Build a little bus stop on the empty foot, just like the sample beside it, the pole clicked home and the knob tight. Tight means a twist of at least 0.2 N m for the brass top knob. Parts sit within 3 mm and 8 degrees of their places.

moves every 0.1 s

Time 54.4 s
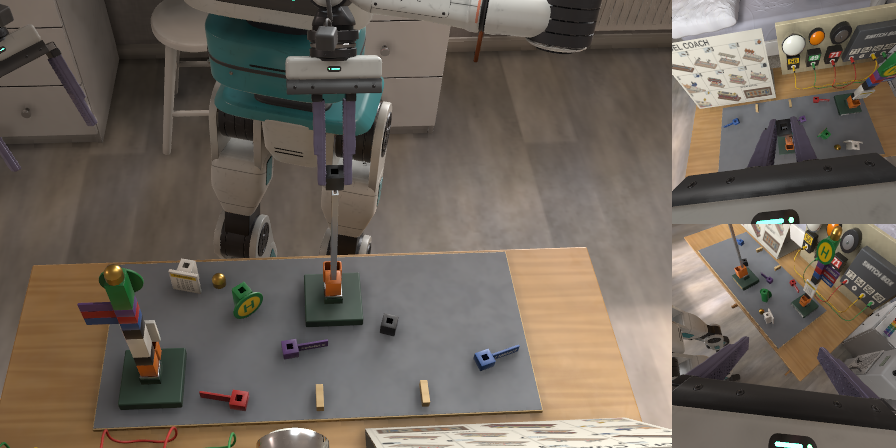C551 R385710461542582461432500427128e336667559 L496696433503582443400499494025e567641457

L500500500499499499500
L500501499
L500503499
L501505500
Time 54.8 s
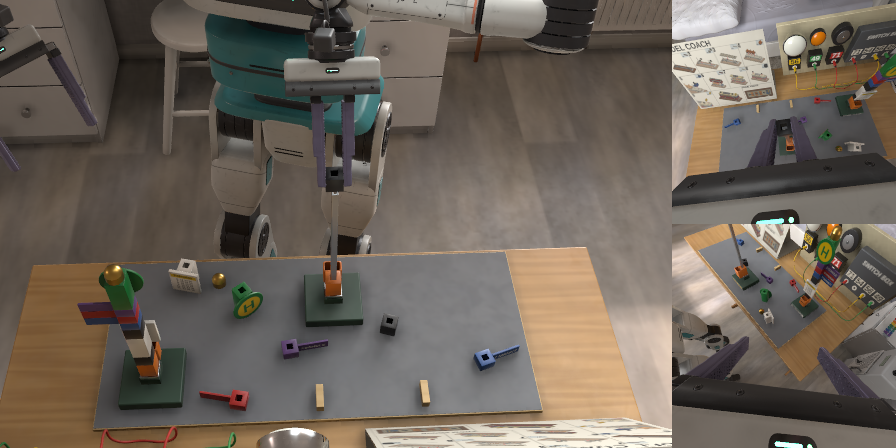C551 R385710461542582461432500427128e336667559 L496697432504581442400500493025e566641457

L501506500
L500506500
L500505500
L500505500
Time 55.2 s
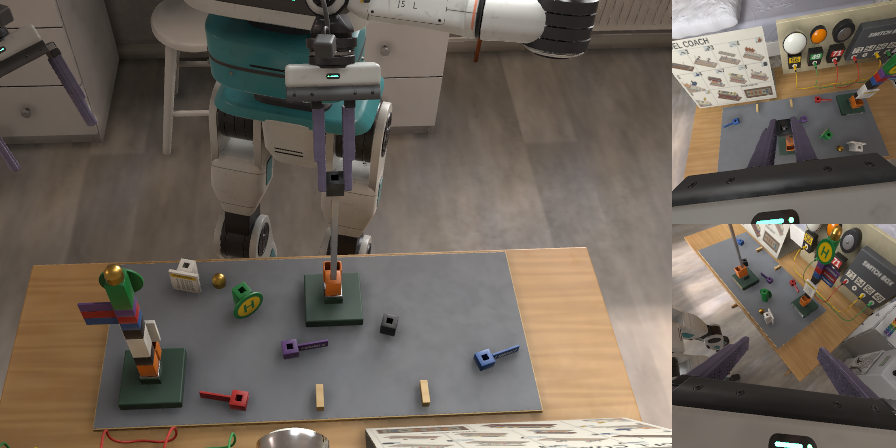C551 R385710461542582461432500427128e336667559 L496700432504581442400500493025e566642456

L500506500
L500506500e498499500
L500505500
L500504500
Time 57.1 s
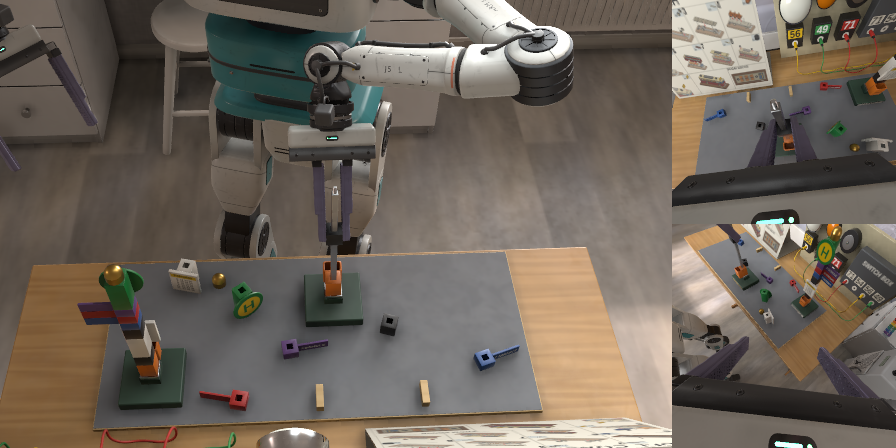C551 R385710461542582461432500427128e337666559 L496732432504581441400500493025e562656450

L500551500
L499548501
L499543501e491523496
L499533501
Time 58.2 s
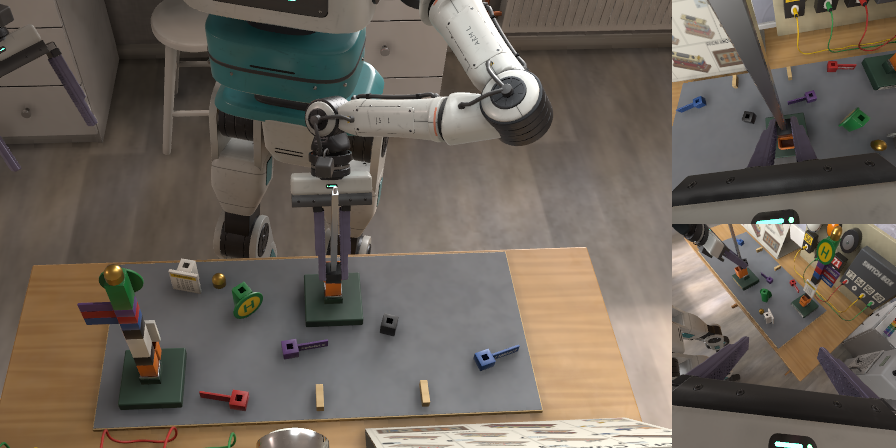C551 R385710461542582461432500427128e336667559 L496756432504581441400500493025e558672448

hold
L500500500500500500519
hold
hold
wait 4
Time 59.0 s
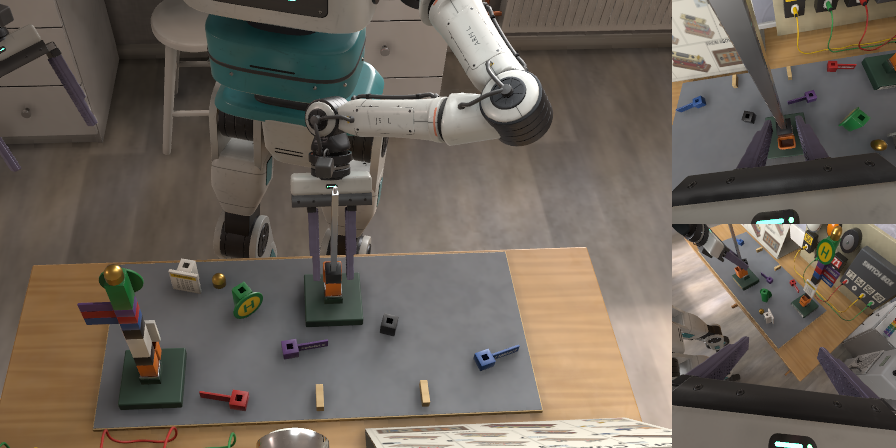C551 R385710461542582461432500427128e336667559 L496756432504581441400500493044e558672448

hold
R502502495501506501500 L500493510501500500500
R503505490501514501480 L501488521502500500500
R505508484502522501500 L508488523505498500500
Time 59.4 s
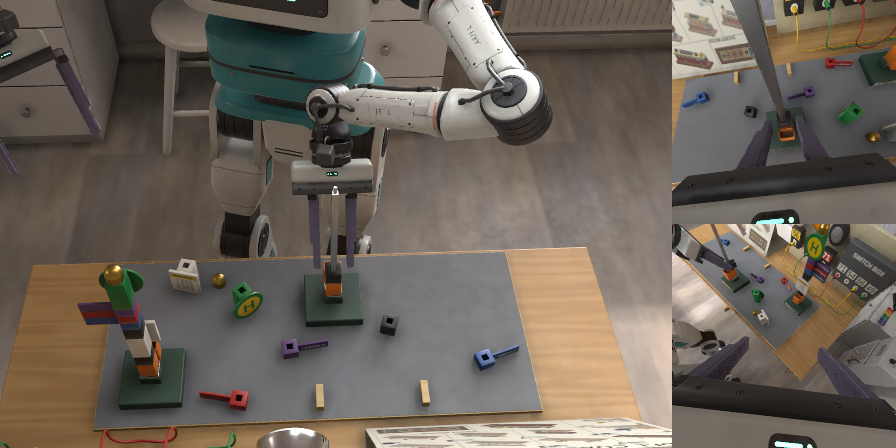C551 R386711458535583456422500438128e336667558 L496753438504582443400500493044e558672448

R507510481503527502460 L519491520508496500500
R510510478503530502460 L537497514513493501500e544487520
R511509478503532501460 L551501508517489502500
R512508478503532501462 L556493502515485503500
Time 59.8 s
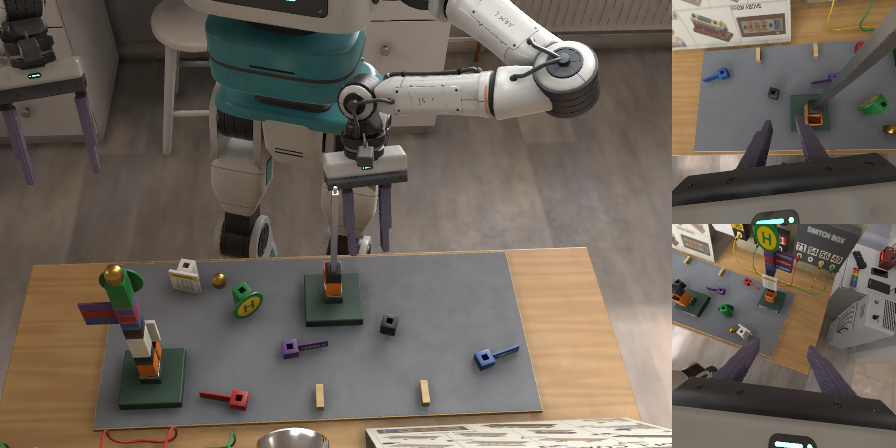C551 R391716449511586450402500478086e336670543 L514751444508592462402501480044e575667457

R512507478502532500500 L555483495510482503500
R513507478501533500500e515506438 L553472490503481501500e542490547
R515508479500533500500e522505436 L551465486498482498500e532492541
R518508480500533500500e529506436 L552464486494483496500e525498538
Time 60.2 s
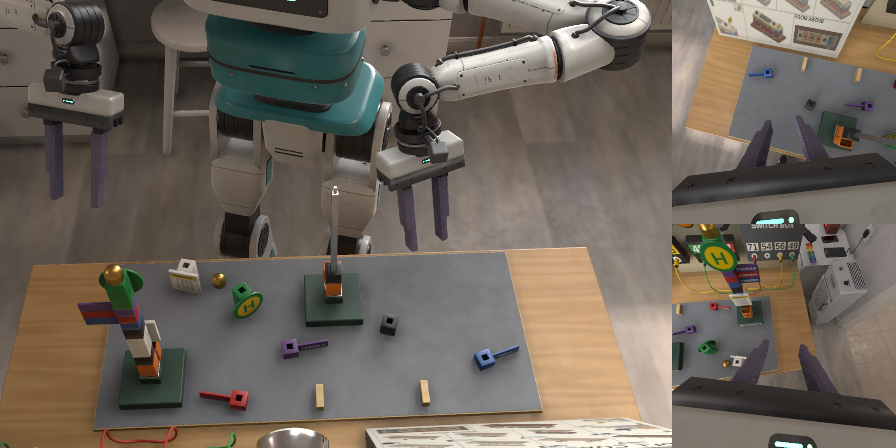C551 R397719440486587452404500527056e342674516 L536738439516593468411500455044e596663478

R520508481500532500500e537506438 L553465486492484495500
R522509484499532500500e539500445 L552468488492486494500
R524512487498532501500e544489449 L550473489493488494500
R526515491498532501500e546483455 L543478491494491495500
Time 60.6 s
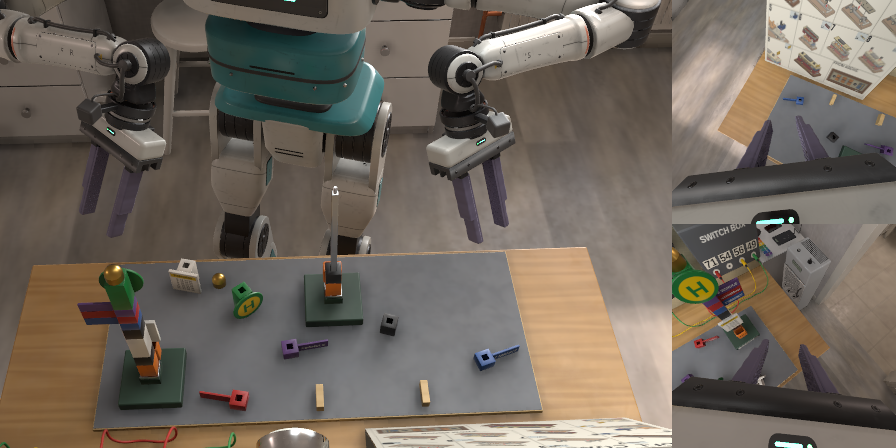C551 R407724433464586463428499569056e360673491 L559725434530588462422500438044e604666494

R527518495498532501500e548482461 L535483493495493495500
R527523501498531502500e550486466 L524488496496495496500
R528528505499531502500e552490472 L515493497e501502505
R529533510499532501500e552495478 L507496498499499499500e501501503
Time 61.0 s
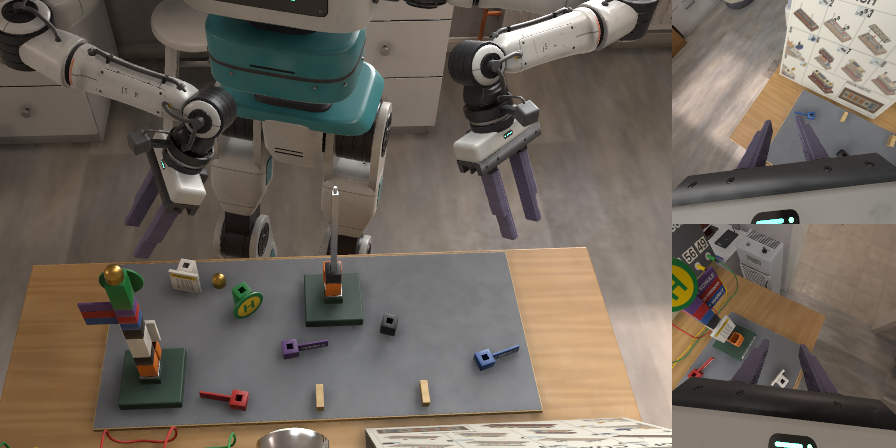C551 R419735434448584483468499595056e383667476 L568720433536585461426500433044e606668501

R529537513499532501500e551502482
R527539515499529501500e548505487
R525540516499525501500e540511493
R518536513499519500500e527517497
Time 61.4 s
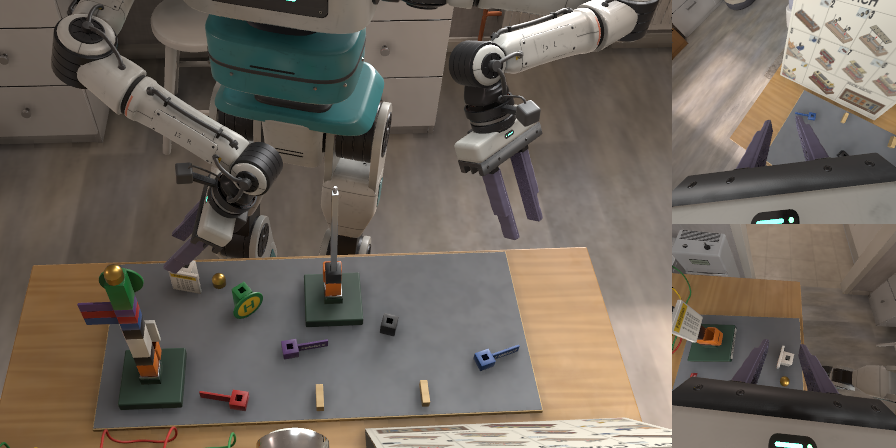C551 R430752441443582506510500600056e404670470 L568720433536585460426500433044e606669501

R511530509500513499500
R505522505500507499500
R502515502
R500507500
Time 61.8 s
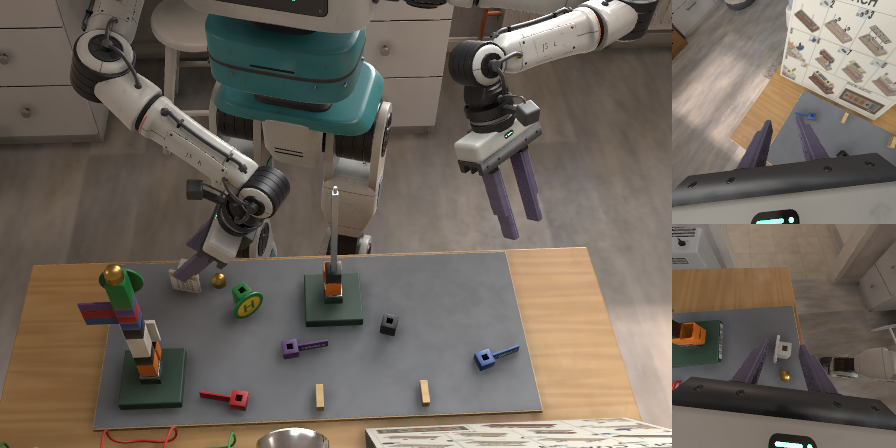C551 R432760443444582511519500598056e409676470 L568720433536585460426500433044e606668501

hold
hold
hold
R498510500
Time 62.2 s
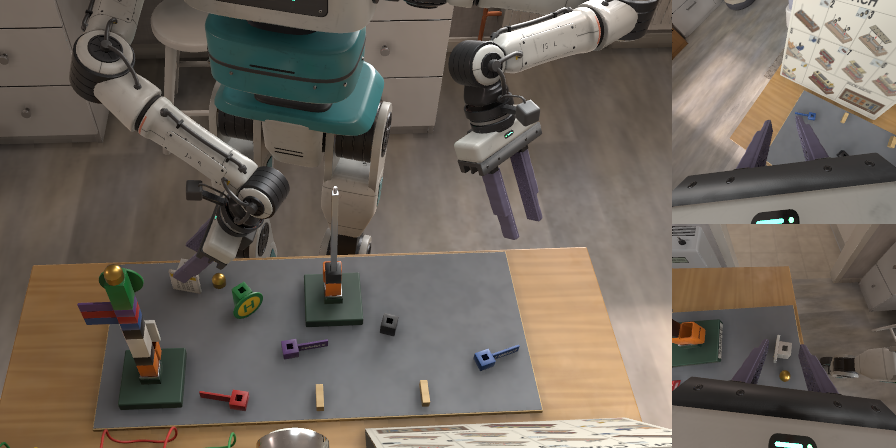C551 R432761442444582511519500598056e409677470 L568720433536585460426500433044e606668501

R496521500
R495525501
R495523501499500500500
R496518500
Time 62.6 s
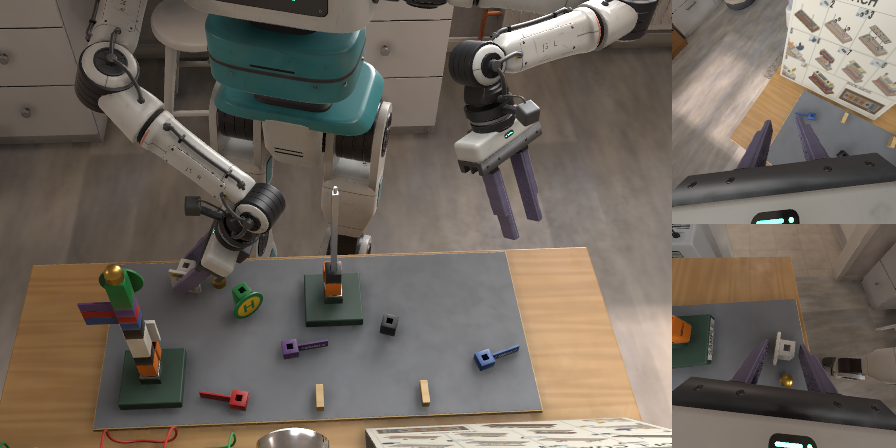C551 R430770443444582511519500598056e410683471 L568720433536585460426500433044e606668501

R497513500500500500466
R499507500
R500503500
hold
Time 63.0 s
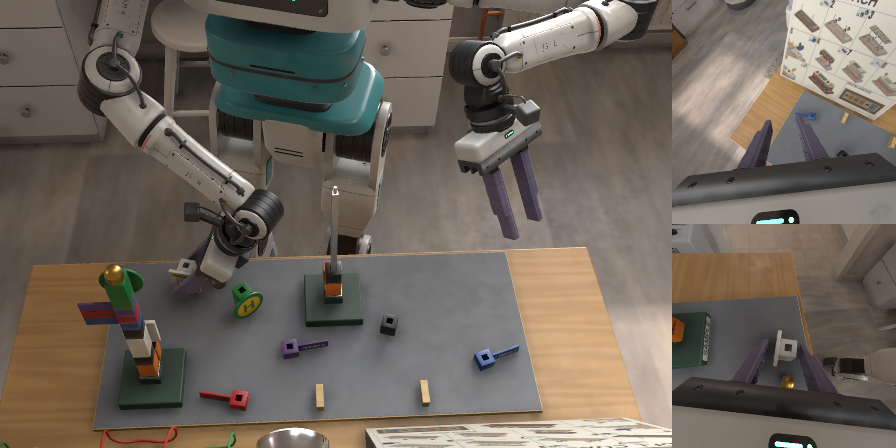C551 R429774443444582511519500598056e410685471 L568720433536585460426500433044e606668501

hold
hold
hold
hold
hold
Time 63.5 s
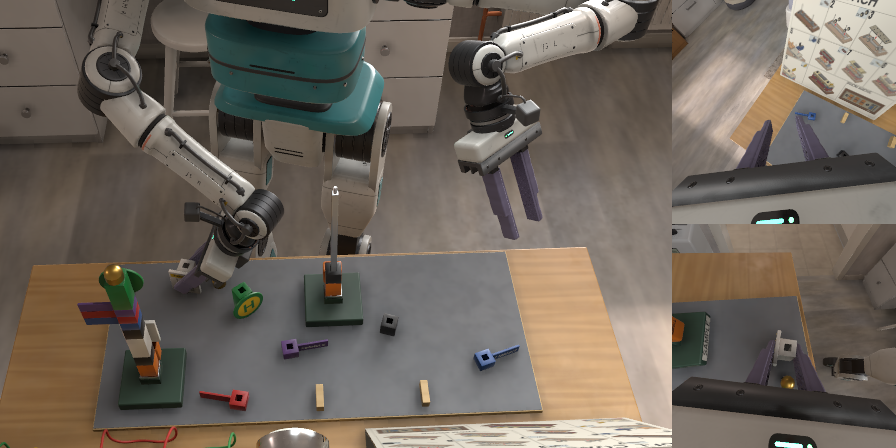C551 R429774443444582511519500598031e410685471 L568720433536585460426500433044e606668501

hold
R500489499500498500500
R502477497499495500500e496482496
R505473492499488499500
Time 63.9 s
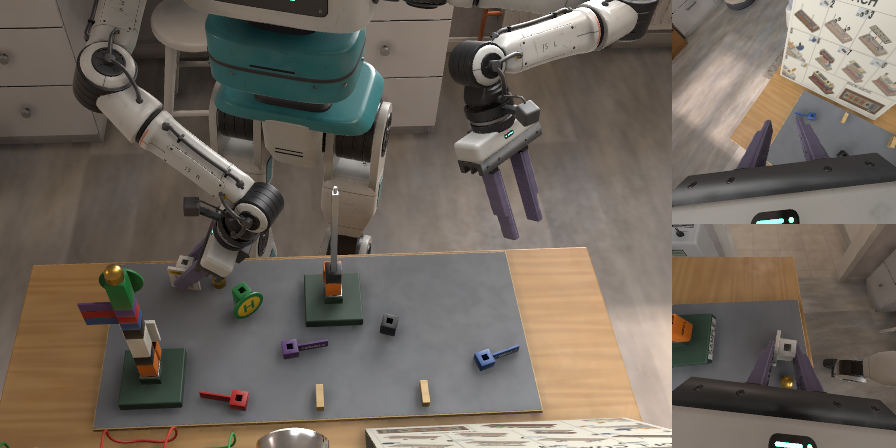C551 R430769442444583508515501599031e409681471 L568720433536585460426500433044e606669501

R507475488500480499500
R510478484501474499500
R512481481501470498500
R513482480501468498500e491479500
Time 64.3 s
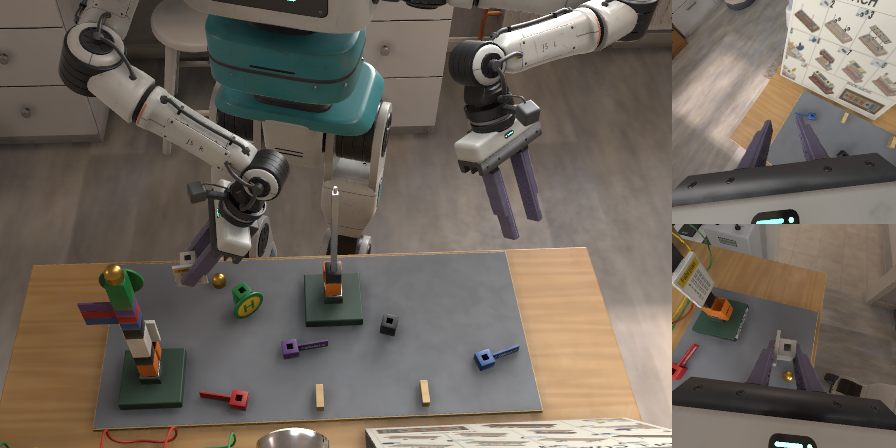C551 R434759436447584487477500597031e406672470 L568720433536585460426500433044e606669501

R513483481501468498500e490477501
R515484482501468498500e488478502
R516484483501468498500e486480503
R517483484501468499500
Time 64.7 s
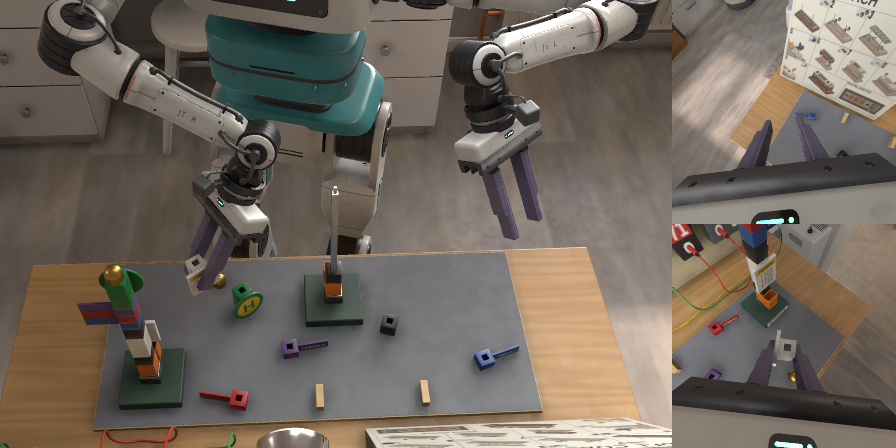C551 R440752428461586466434500575031e401663471 L568720433536585460426500433044e606669501

R517483486501468499500
R519481487502468499500
R520479489502468499500e482482507
R522477492501468499500e485482507
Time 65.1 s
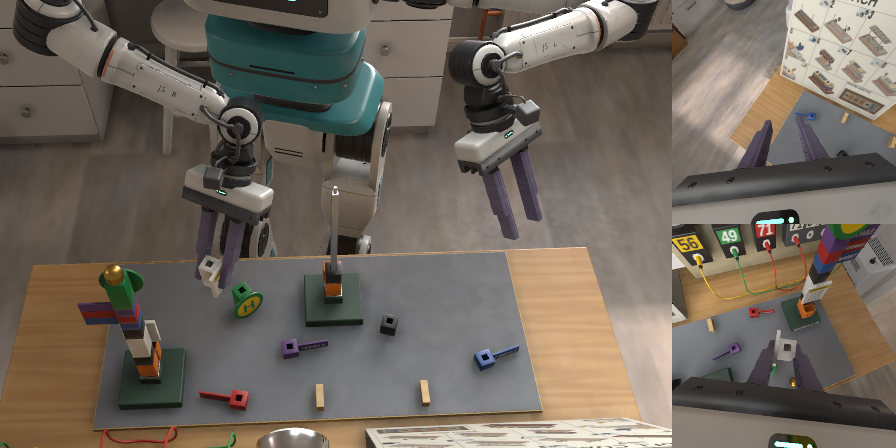C551 R449744422483587454406500535031e394656473 L568720433536585460426500433044e606669501

R524474495501468500500e484483508
R526469498501468500500e484483509
R528465502500467500500e486484509
R531462506499467500500e488484509
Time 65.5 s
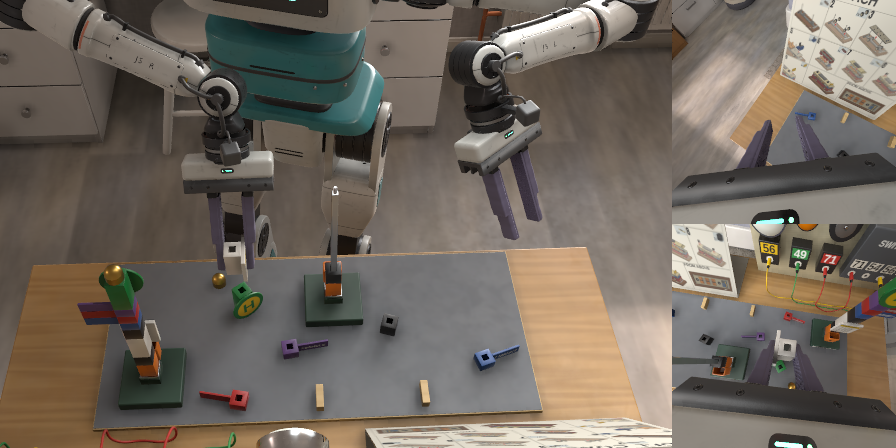C551 R460730421507587452401500486031e387648476 L568720433536585460426500433044e606669501

R532460509499468500500e491486508
R532460510499468499500e492490507
R531462510499467499500e492495505
R530465511498467499500e495500502 L500500500
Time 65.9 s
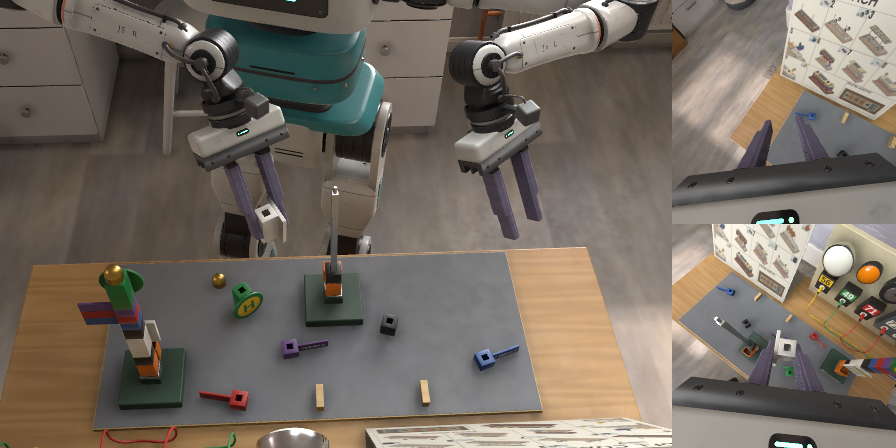C551 R472715425528586458416501446031e384644479 L568720433536585460426500433044e606669501

R529467511498467498500e498505499
R528469510498467498500e503508496
R527471510499468498500
R525474510499469498500
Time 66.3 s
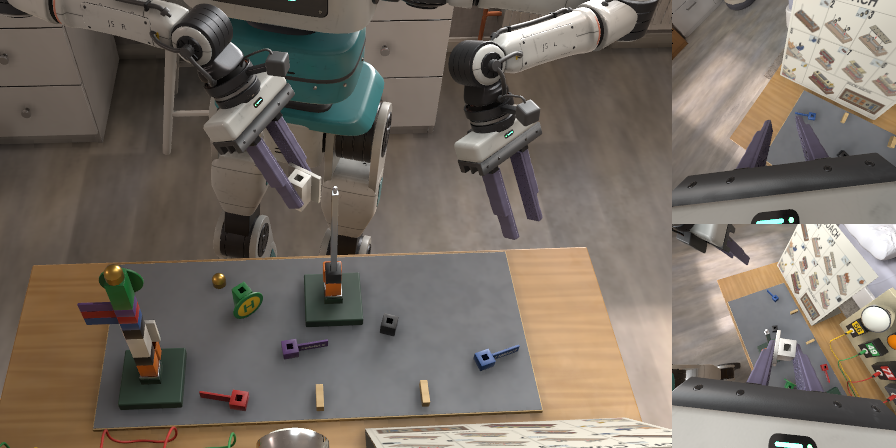C551 R486699430548585478457501410031e386647478 L568720433536585460426500433044e606669501

R523478510499470498500
R520483509499473498500
R516489508499478498500
R511497505499484498500
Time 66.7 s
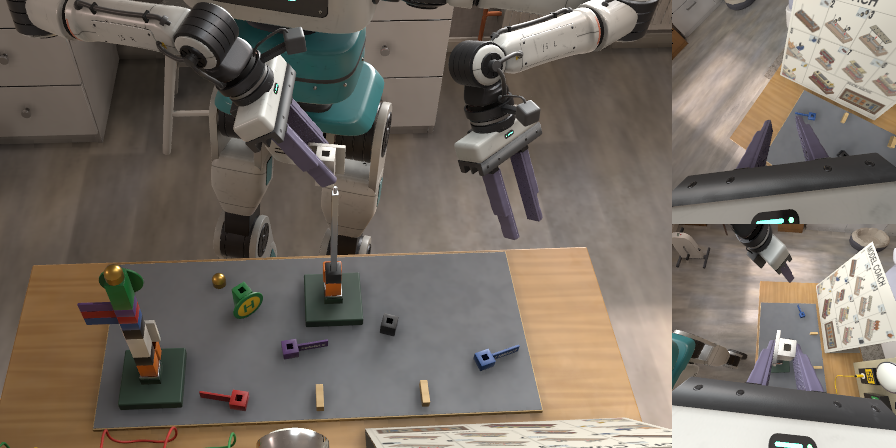C551 R495691435556583499496501400031e394652474 L568720433536585460426500433044e606669501

R507504503499489499500
R504509502500494499500
R502511501e501502499
Re499500500
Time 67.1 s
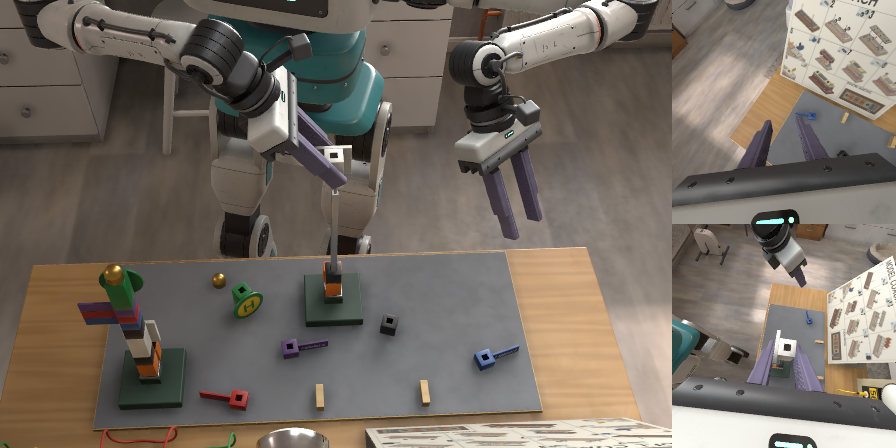C551 R497694436557582505507501400031e397654472 L568720433536585460426500433044e606669501

R500502500499500500500
hold
hold
hold
R500500499
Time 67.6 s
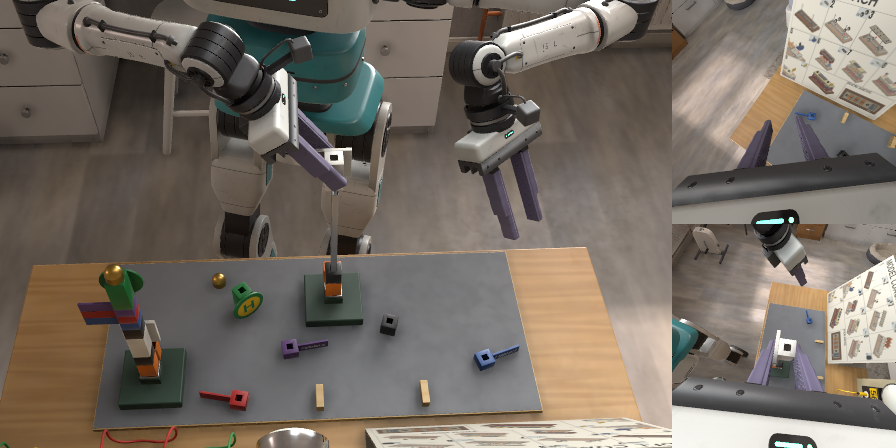C551 R497695436557582504507500400031e396655472 L568720433536585460426500433044e606669501

R500501498
R500503499500500501500
R500505500
R500505500
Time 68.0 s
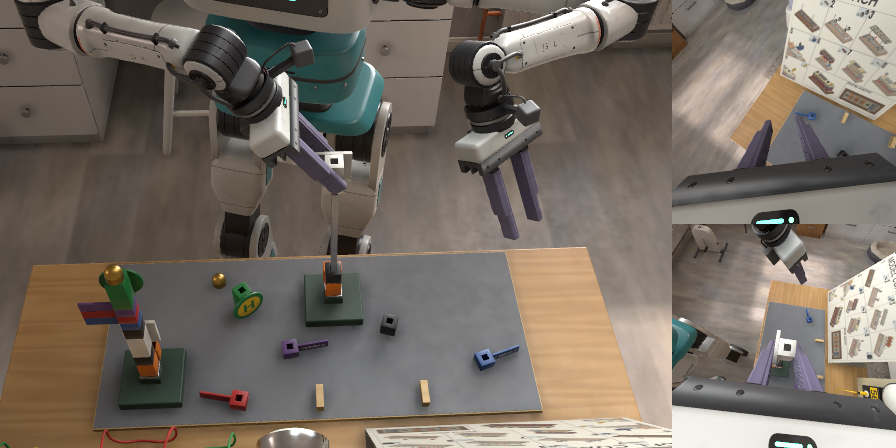C551 R497696435556583504507500400031e397655472 L568720433536585460426500433044e606669501

R500505500
R500505500
R500505500
R500505500
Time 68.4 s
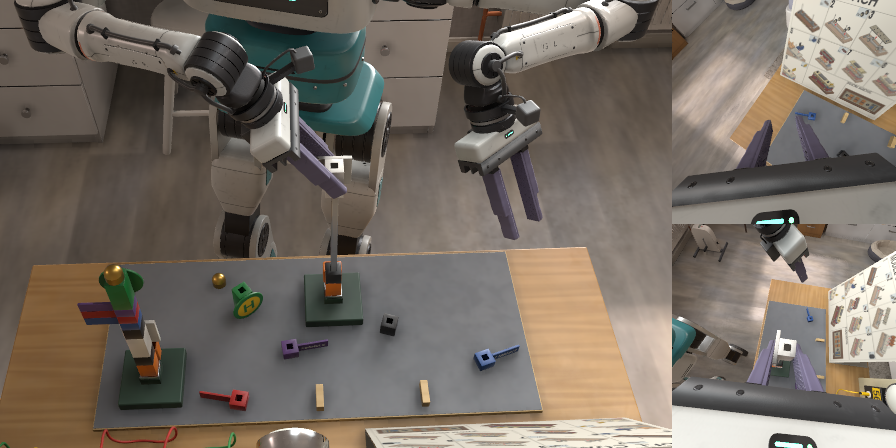C551 R497699435556583504507500400031e397656472 L568720433536585460426500433044e606669501

R500505500
R500505500
R500505500
hold
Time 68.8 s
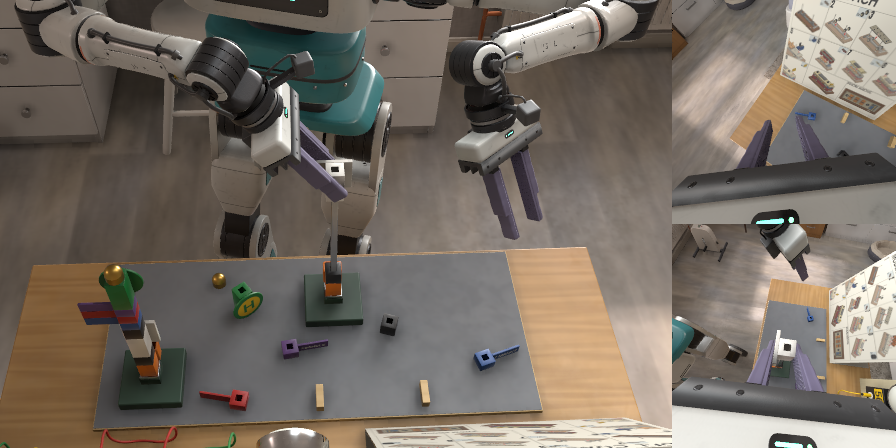C551 R498701435557582504507500400031e396658472 L568720433536585460426500433044e606669501

hold
hold
R499510499
R498521499
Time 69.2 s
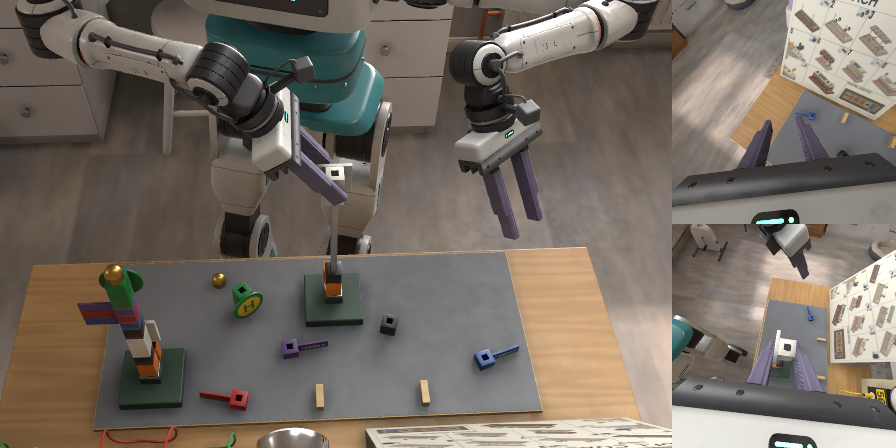C551 R498704435557582504507500400031e396659472 L568720433536585460426500433044e606669501

R498533500e495515500
R498542500e496517500
R498546499
R498546499
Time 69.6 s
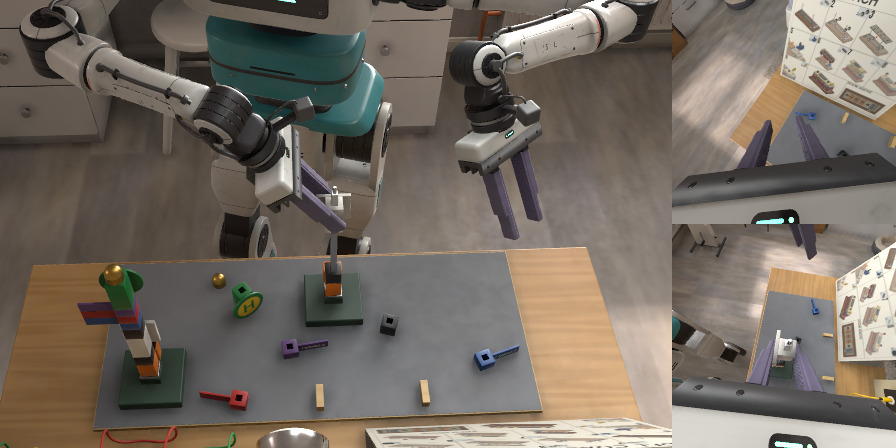C551 R498721435557582504507500400031e395667472 L568720433536585460426500433044e606669501

R498547499
R498547499e500524502
R498544499e501520502
R498539500e502519502
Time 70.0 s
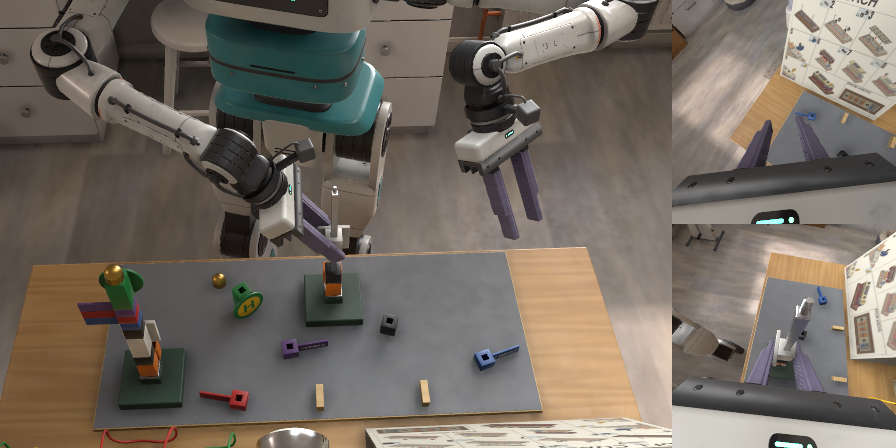C551 R498741435557582504507500400031e396677472 L568720433536585460426500433044e606668501

R498530499e502517502
R498520499e500509502
R498511499
hold
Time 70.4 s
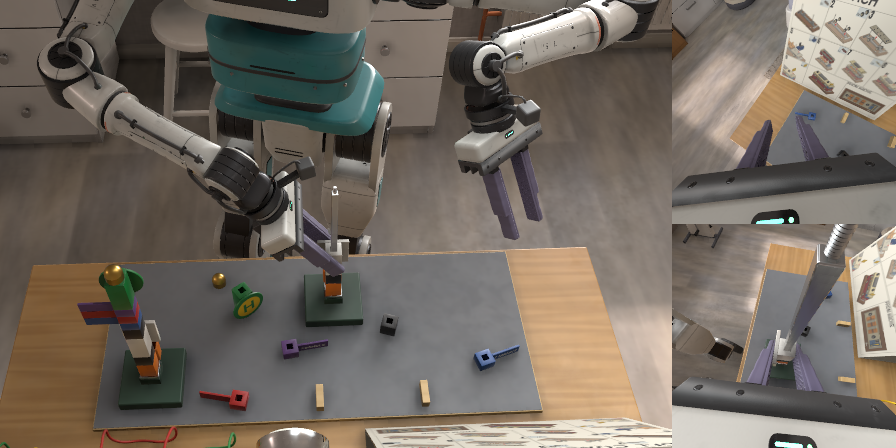C551 R498748435557582504507500400031e396682473 L568720433536585460426500433044e606669501

hold
hold
R500500500500500500500
hold
hold
hold
R500500500500500500519
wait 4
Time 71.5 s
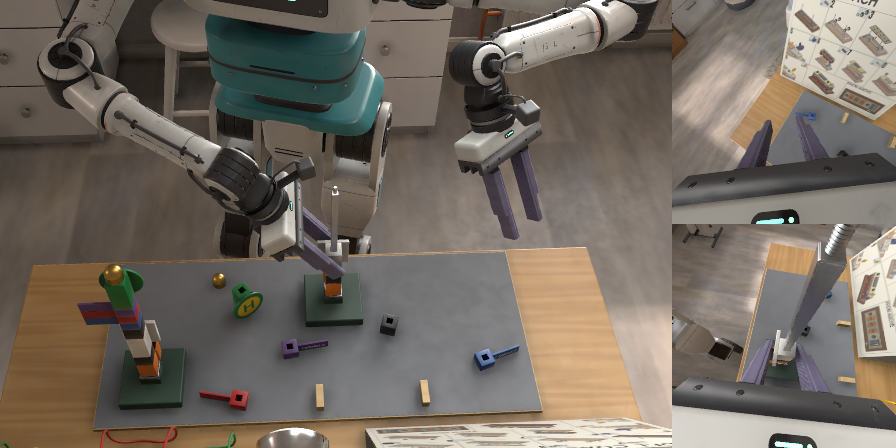C551 R498748435557582504507500400050e397682473 L568720433536585460426500433044e606669501

hold
hold
hold
R488493499 L489509497500505500500
R475486500500501500500 L477519494499512500497
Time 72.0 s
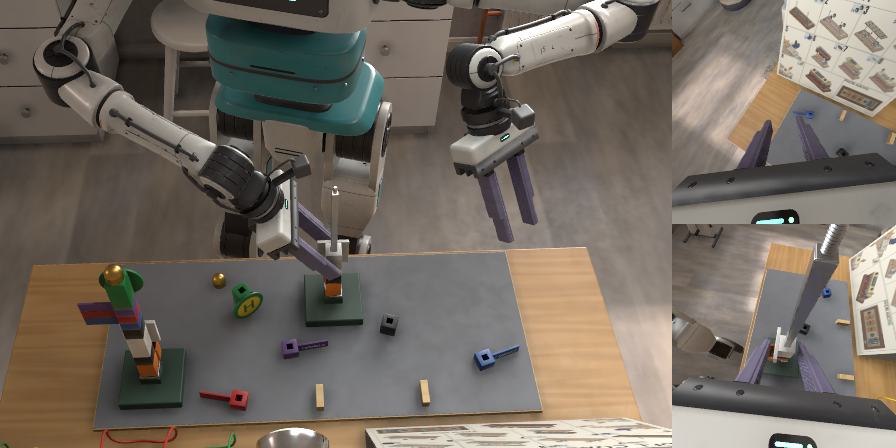C551 R494746435557582504506500400050e395682473 L565723432534584458422500437044e606668501

R461481503500504499500 L464529492499518499500
R452480507500507499500e450486518 L456537490500521500500
R446481510500509499500e446486525 L454543489500523501500
R444483514501510498500e444488533 L455546490500524501497
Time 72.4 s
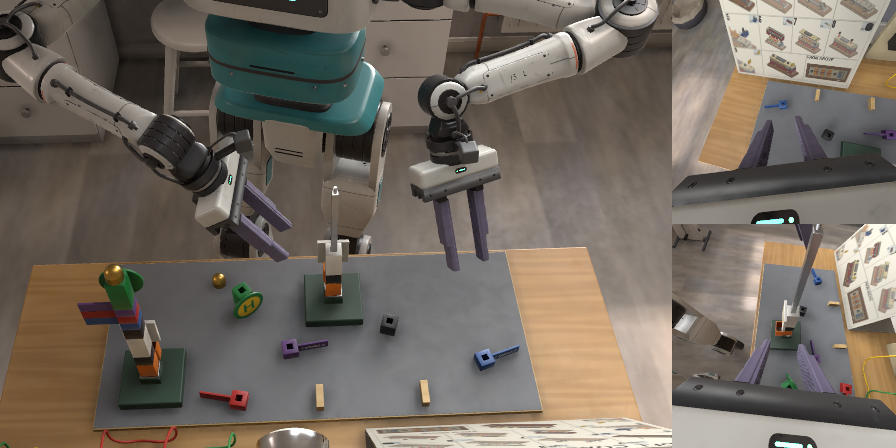C551 R473737438558581496495499400050e374676480 L547740427520584450406501465038e602667490

R444484516501510498500 L453545491499526501500
R443485516501510499500 L453542491499528501500
R443484516501510500500 L458534494499529500500
R444483515501509501500e463488546 L464526496499527500500
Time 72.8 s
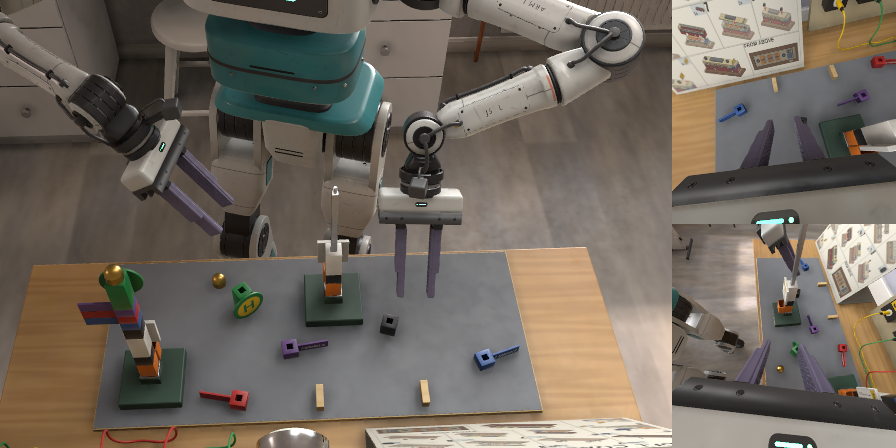C551 R448730445558581487479500402050e353673499 L528757424498584445400501506038e596670479

R444482515501510501500e467487550 L473522496499522501500
R443482515501512501500e472490553 L481522496499516501500e495508494
R443481515501514501500e476491555 L489518497499508501500
R444481515501514501500 L496514499500503501500
